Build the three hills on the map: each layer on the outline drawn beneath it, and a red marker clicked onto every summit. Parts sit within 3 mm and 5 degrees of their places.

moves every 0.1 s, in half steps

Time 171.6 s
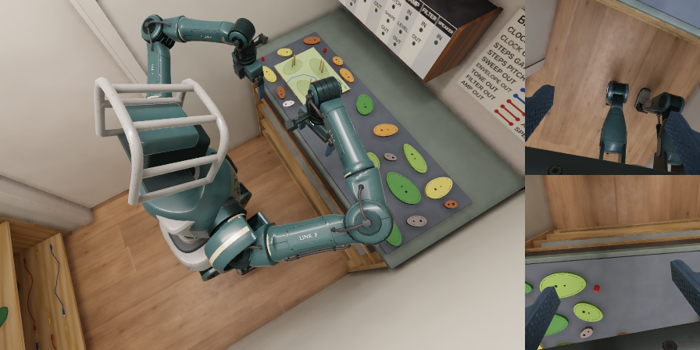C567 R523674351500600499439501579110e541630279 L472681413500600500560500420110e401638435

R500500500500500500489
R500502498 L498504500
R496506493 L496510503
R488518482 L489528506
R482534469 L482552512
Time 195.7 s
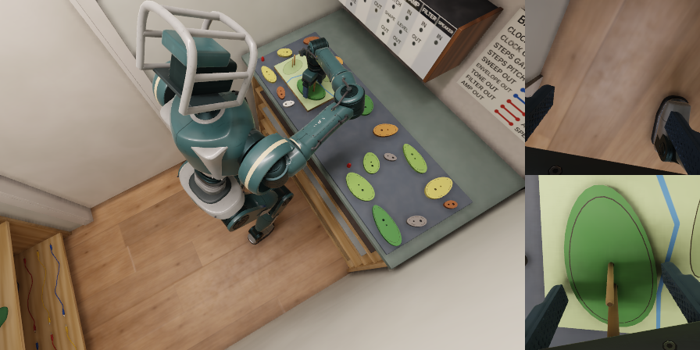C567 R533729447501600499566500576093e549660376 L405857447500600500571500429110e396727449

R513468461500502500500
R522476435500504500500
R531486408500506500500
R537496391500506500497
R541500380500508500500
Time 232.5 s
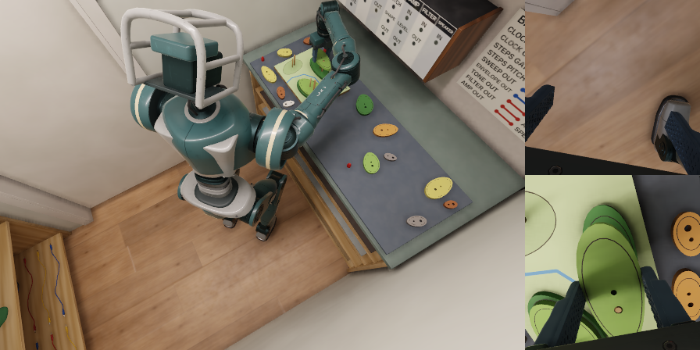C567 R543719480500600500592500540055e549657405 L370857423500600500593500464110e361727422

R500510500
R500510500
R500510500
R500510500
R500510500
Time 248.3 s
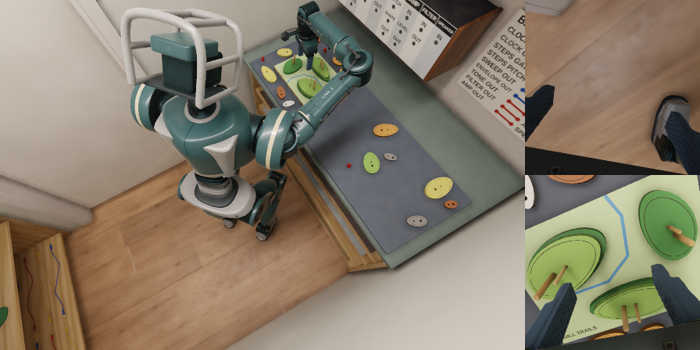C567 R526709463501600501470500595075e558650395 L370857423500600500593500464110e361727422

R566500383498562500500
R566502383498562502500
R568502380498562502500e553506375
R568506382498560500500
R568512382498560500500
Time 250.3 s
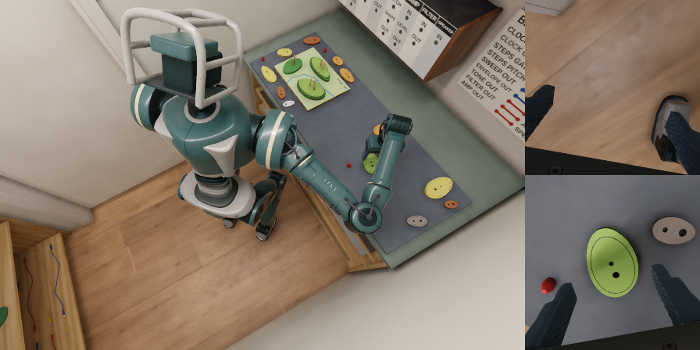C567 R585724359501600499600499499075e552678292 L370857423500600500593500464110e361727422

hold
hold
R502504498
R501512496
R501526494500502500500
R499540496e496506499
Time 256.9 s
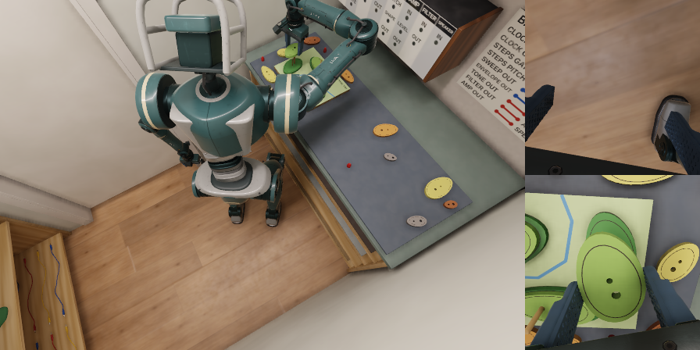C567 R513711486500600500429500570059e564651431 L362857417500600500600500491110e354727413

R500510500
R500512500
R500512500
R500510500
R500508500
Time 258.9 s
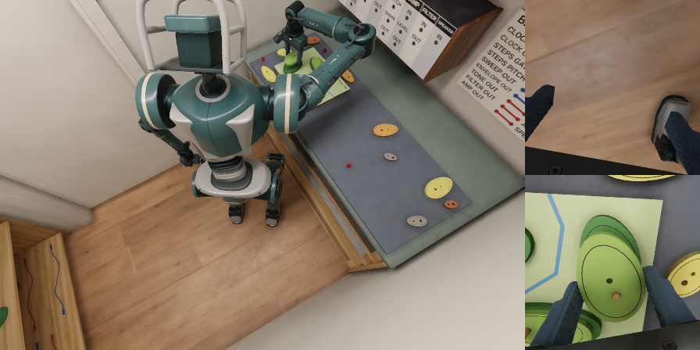C567 R513722486500600500429500570059e564656432 L362857417500600500600500491110e354727413

R500510500
R500510500
R500510500
R500510500
R500510500
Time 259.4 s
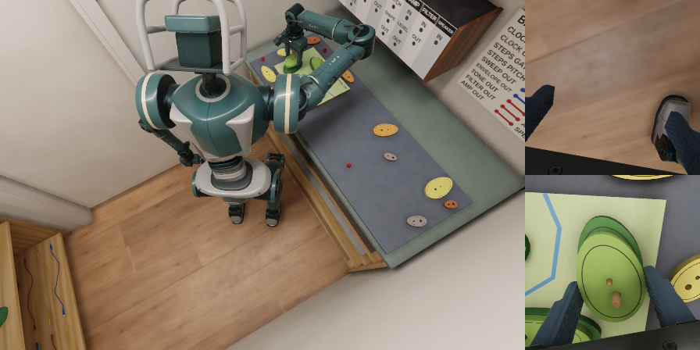C567 R513725486500600500429500570059e564657432 L362857417500600500600500491110e354727413

R500510502
R500510502
R500510500
R500510500
R500510500
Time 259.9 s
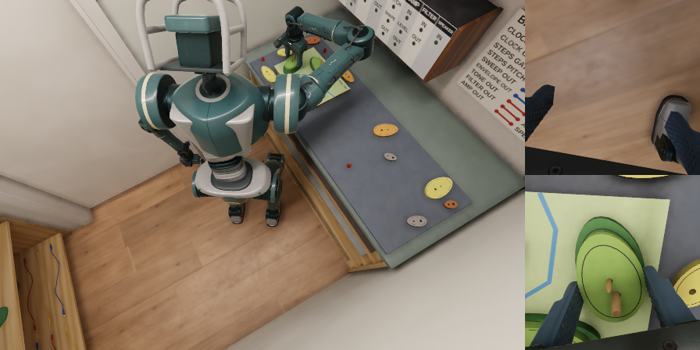C567 R513728486500600500429500570059e564658432 L362857417500600500600500491110e354727413

R500510500
R500510500
R500510500
R500508500
hold
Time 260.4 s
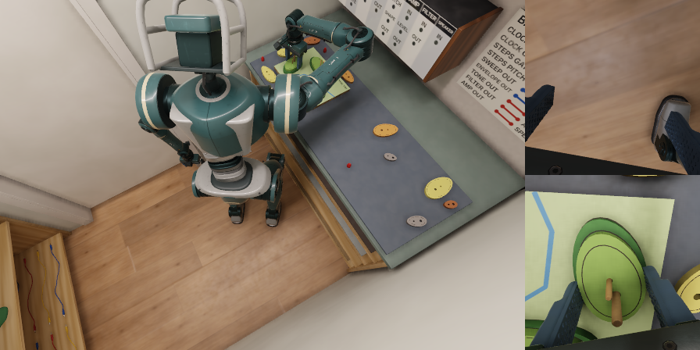C567 R513731486500600500429500570059e564659433 L362857417500600500600500491110e354727413

R500502500
hold
hold
R500500500500500500510
R500500500500500500509
hold
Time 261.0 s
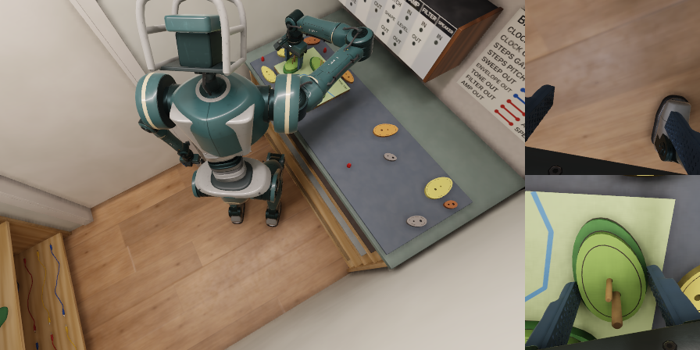C567 R513731486500600500429500570068e564659433 L362857417500600500600500491110e354727413

hold
R500498500
R500496500
R500488500
R500472500
R498458502
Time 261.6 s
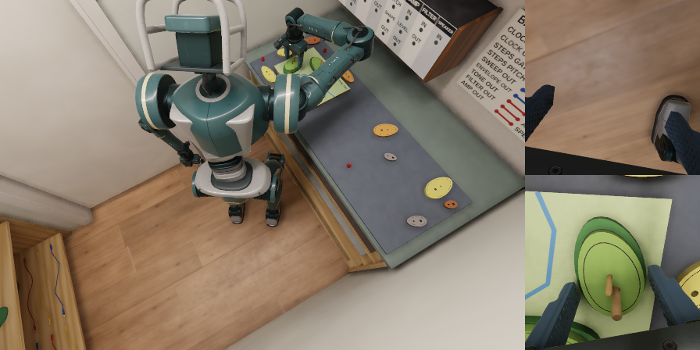C567 R513728486500600500429500570068e564658432 L362857417500600500600500491110e354727413

R499446504500504498500e499470496
R498440511500512498500
R491446524500526500500
R484460542500546500494
R480482561500568500500
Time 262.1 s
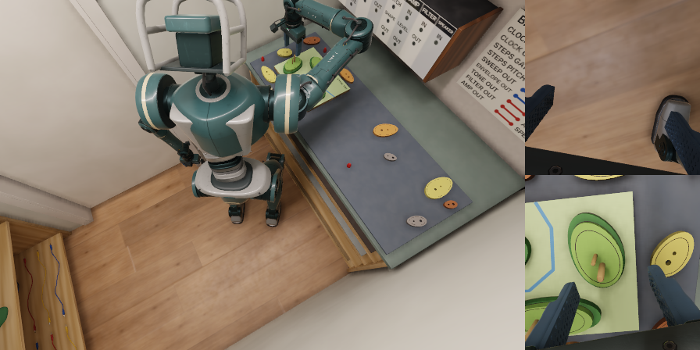C567 R511714492501600500445500584066e560652435 L362857417500600500600500491110e354727413

R474504573500580500500
R474528573500580500500
R476544564500572500500
R485548548500554500500
R491542528502532500500
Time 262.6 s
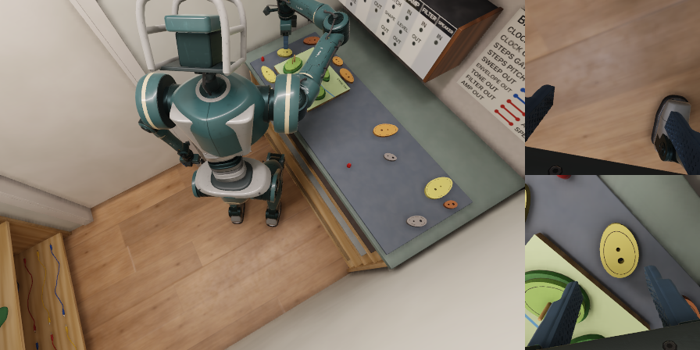C567 R505721509501600499509501600062e545656447 L362857417500600500600500491110e354727413

R496528513502514500500
R499516504
hold
hold
hold
hold
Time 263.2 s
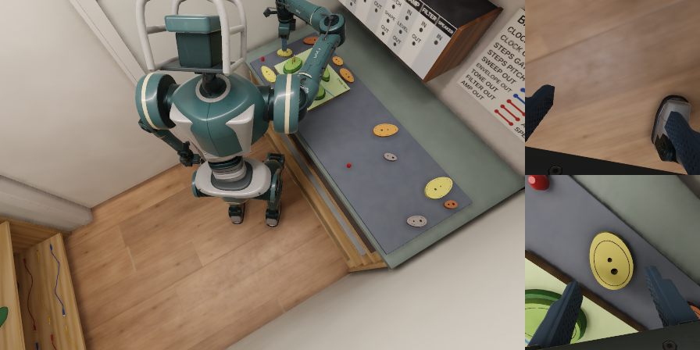C567 R505725511501600499515500599062e543658448 L362857417500600500600500491110e354727413

R500504500
R500512500500502500500
R500528500e498506500
R500540500
R500546500
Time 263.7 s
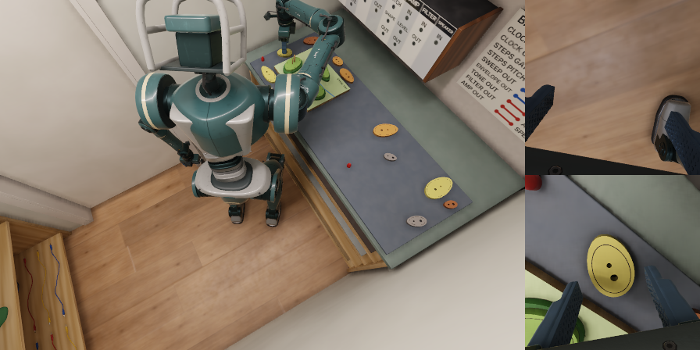C567 R505730511501600499516500599062e543660448 L362857417500600500600500491110e354727413

R500544498
R500530500
R500516500
hold
hold
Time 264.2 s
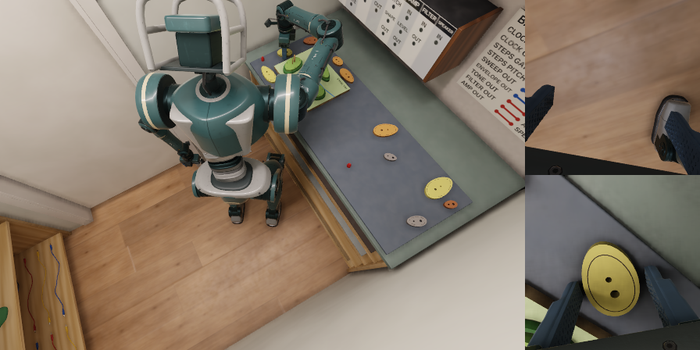C567 R505737511501600499516500599062e542663449 L362857417500600500600500491110e354727413

R500500500500500500475
hold
hold
hold
hold
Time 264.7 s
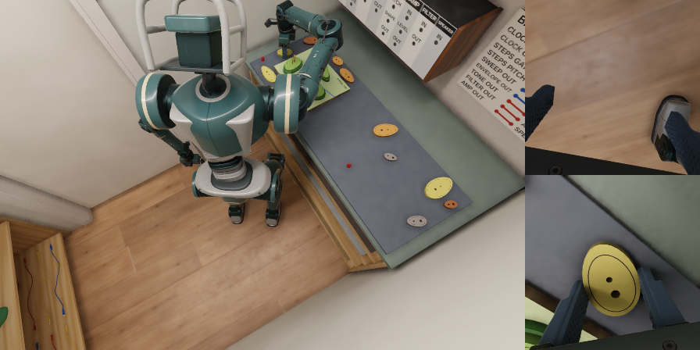C567 R505737511501600499516500599049e542663449 L362857417500600500600500491110e354727413

hold
R500496500
R500488500
R500472500
R500454500500498500500
R501436496500494500500
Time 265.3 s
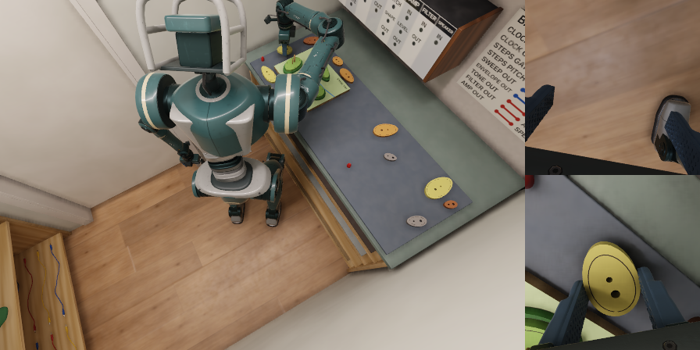C567 R505732511501600500515500599049e543661448 L362857417500600500600500491110e354727413

R504426487500486500500
R512428469500464500500
R518436449500442500500
R525460432498422500500
R527486421498410500500e562490451
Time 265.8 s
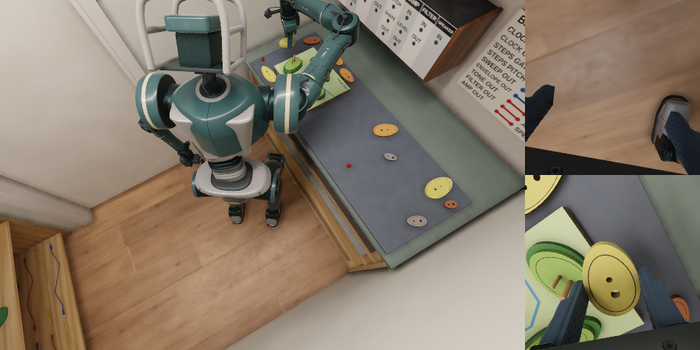C567 R509715501501600500474500596049e553652441 L362857417500600500600500491110e354727413

R526508425498416500500e556498452
R520518439498430498500
R513518461498454498500
R507512482500478500500
R503506493
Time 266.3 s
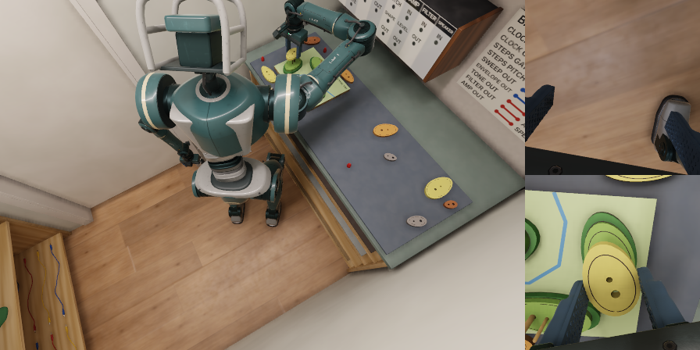C567 R513717487501600500428501569049e563653432 L362857417500600500600500491110e354727413

hold
hold
hold
R502502500
R502504500
R500506500
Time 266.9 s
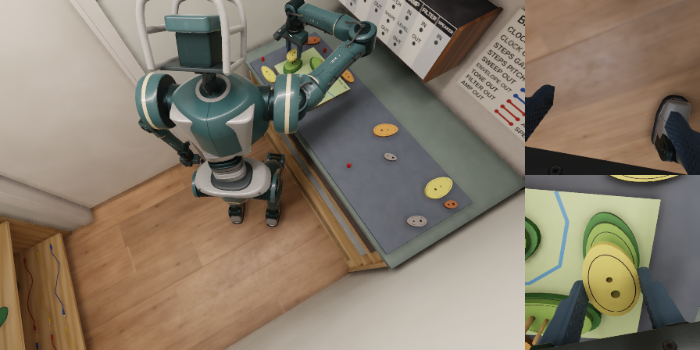C567 R513718487501600500427501569049e564654431 L362857417500600500600500491110e354727413

R500506500
R500506502
R500508500
R500508500
R500510500
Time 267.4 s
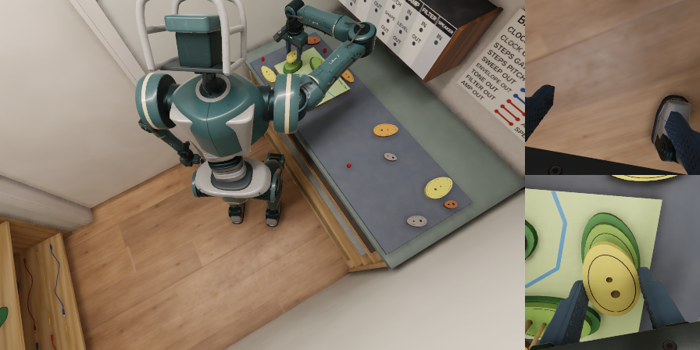C567 R513720487501600500427501569049e564654432 L362857417500600500600500491110e354727413

R500510500
R500510500
R500510500
R500510500
R500510500
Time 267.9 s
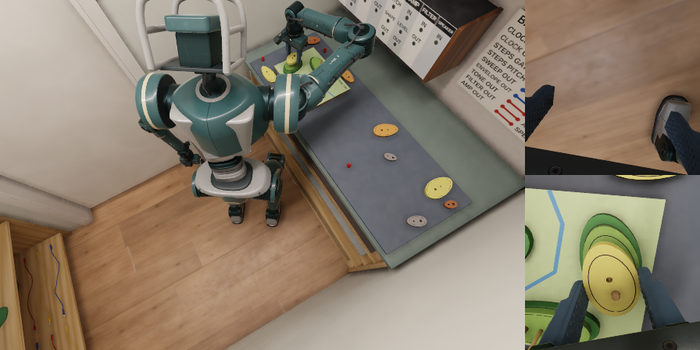C567 R513723487501600500427501569049e564656432 L362857417500600500600500491110e354727413

R500508500
R500510500
R500510500
R500510500
R500510500
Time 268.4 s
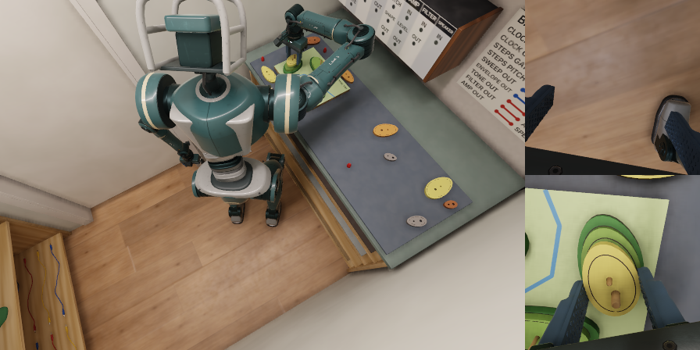C567 R513726486501600500427501569049e564657432 L362857417500600500600500491110e354727413

R500510500
R500510502
R500510502
R500508500
hold
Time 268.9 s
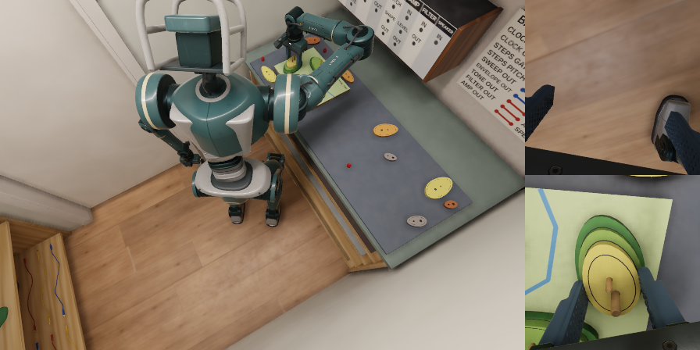C567 R513728487501600500427501569049e563658433 L362857417500600500600500491110e354727413

R500502500
hold
hold
R500500500500500500510
R500500500500500500509
hold
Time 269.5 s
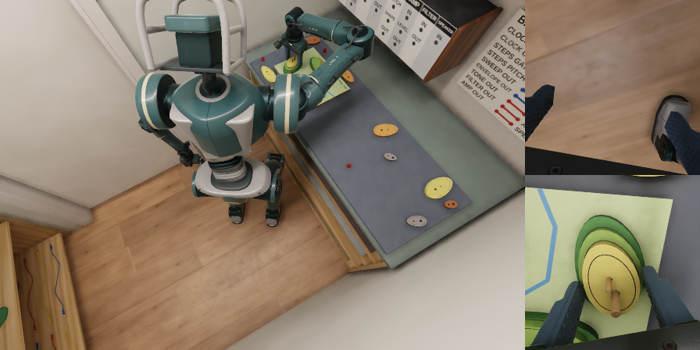C567 R513728487501600500427501569058e563658433 L362857417500600500600500491110e354727413

hold
R500498500
R500496500
R498484500500498500500
R496468499500494500500
R487454496500482500500
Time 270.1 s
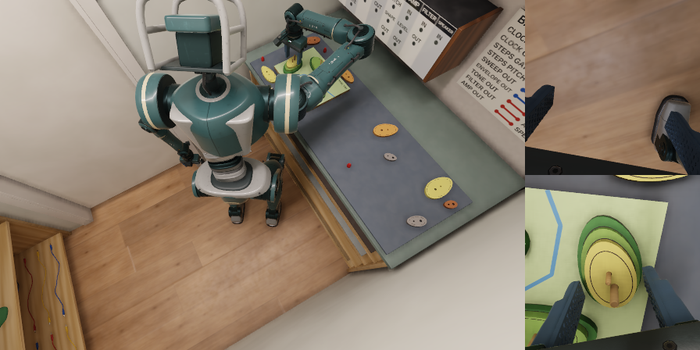C567 R513723486501600500425500566058e563657432 L362857417500600500600500491110e354727413

R474446493500466500500
R455452489498446500500e484474511
R440466484498428500500e474478522
R431486481500416500504e469488527
R429510482500410500500
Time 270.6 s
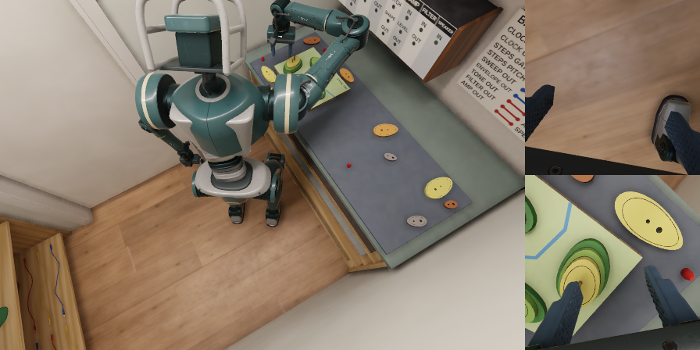C567 R498715483501600500400501509062e558651436 L362857417500600500600500491110e354727413

R431528481500412500500
R435538482500420500500
R448538486500434500500
R465532491500456500500
R481524496500476500500
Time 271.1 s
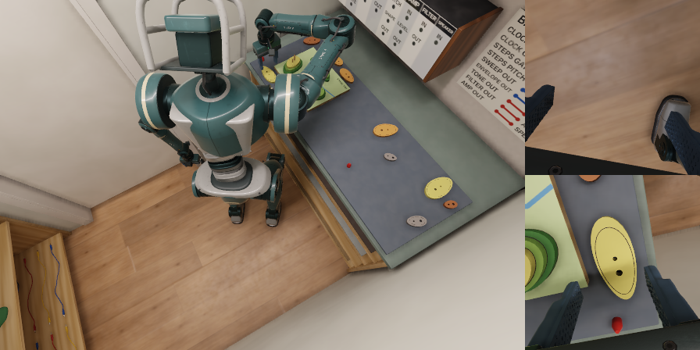C567 R484724479501600500413501451062e550656444 L362857417500600500600500491110e354727413

R493514497500490500500
hold
R500500500
hold
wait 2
R503504495500500500497
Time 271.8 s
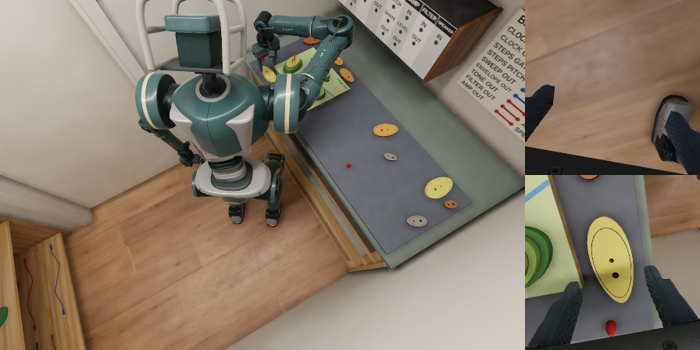C567 R484725479501600500414501449062e549657444 L362857417500600500600500491110e354727413

R504512491
R504528489
R501540494500498500500
R500546498
R500544498
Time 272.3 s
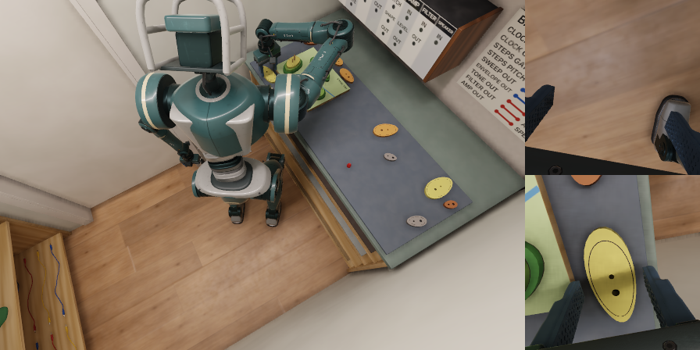C567 R484733477501600500415501448059e550661444 L362857417500600500600500491110e354727413

R500530500
R500516500
R500506500
hold
R500500500500500502478
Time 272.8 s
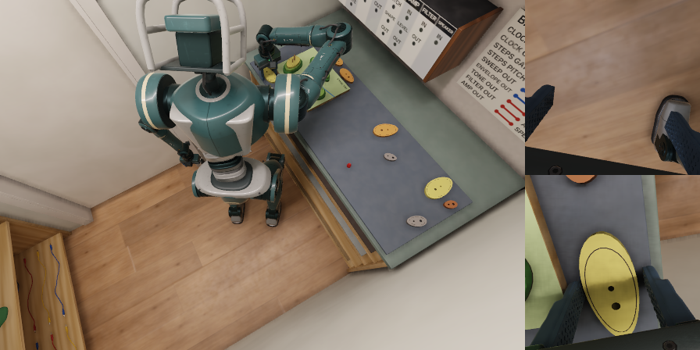C567 R484737477501600500415501448059e549663445 L362857417500600500600500491110e354727413

hold
hold
hold
hold
hold
R500496500e498490500
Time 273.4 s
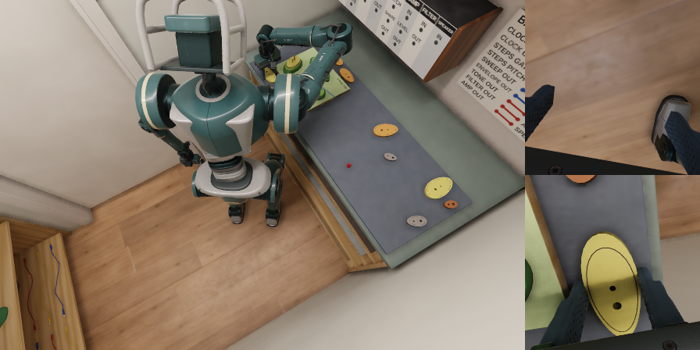C567 R484737477500600500415500448048e550663444 L362857417500600500600500491110e354727413

R502490500
R504476501500506500500
R508462500500514500500
R520446500500534500500
R537436503500558498500
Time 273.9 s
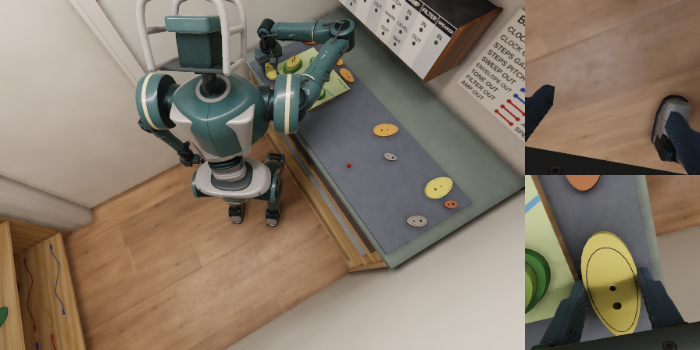C567 R487729477500600500409500460048e552659442 L362857417500600500600500491110e354727413

R549434502498578500500
R557436501498592500500
R564442502500600500500e539468460
R564454504500600500500
R562472504500600500500
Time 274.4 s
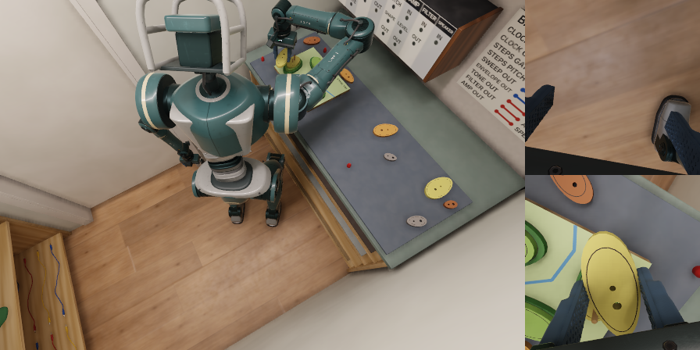C567 R502713478500600500410500543048e562651432 L362857417500600500600500491110e354727413

R562488504500600498500
R564496502500600498500
R564498502500600500500e527498464
R564500502500602500500e526496464
R562500504500602500500e522498467
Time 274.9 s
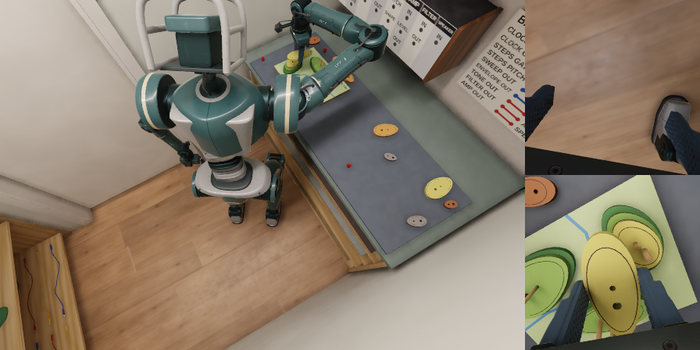C567 R520711478500600500483500599048e570651423 L362857417500600500600500491110e354727413

R564500504500600500500
R564500502500600500500
R562502502500600498500
R560504502500598498500
R551510502500584500500
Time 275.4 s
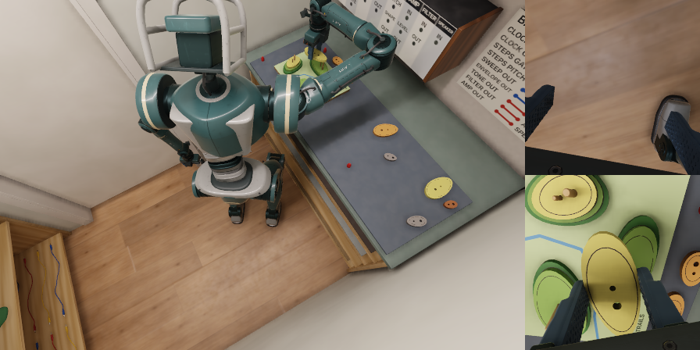C567 R537712479501600499571500571048e575653415 L362857417500600500600500491110e354727413

R543516502500566500500
R527516503500544498500e504498491
R513512502500522498500
R504506499
R502502500500502500500
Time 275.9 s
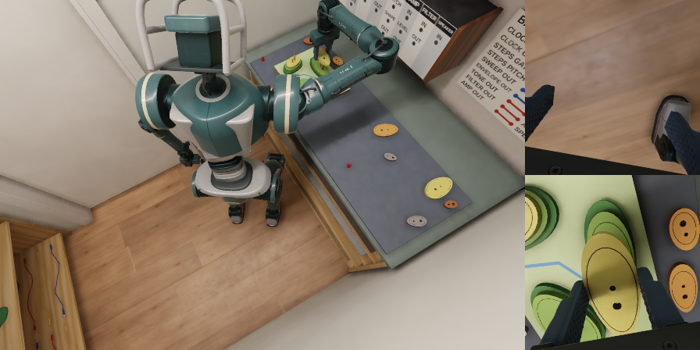C567 R543715479501600499591499541048e576653412 L362857417500600500600500491110e354727413

hold
hold
hold
R500502500
R500504500
R500506500
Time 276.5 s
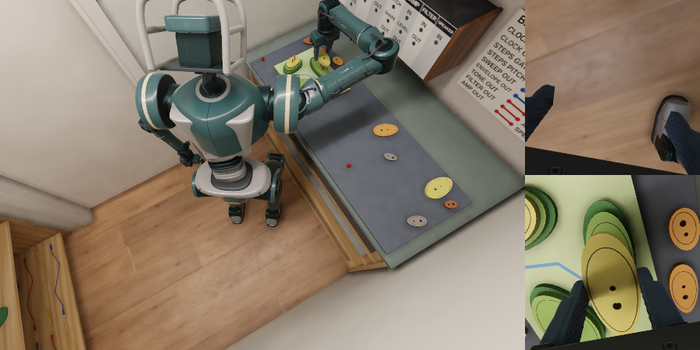C567 R544715479501600499591499541048e577653412 L362857417500600500600500491110e354727413

R500506500
R500506500
R500508500
R500510500
R500512500502500502500
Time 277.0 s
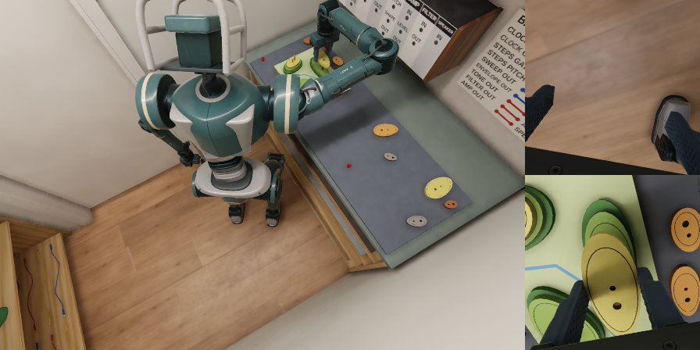C567 R544718479501600499591499541048e577654413 L362857417500600500600500491110e354727413

R500510500
R500510500
R498510500
R500510500
R500510500
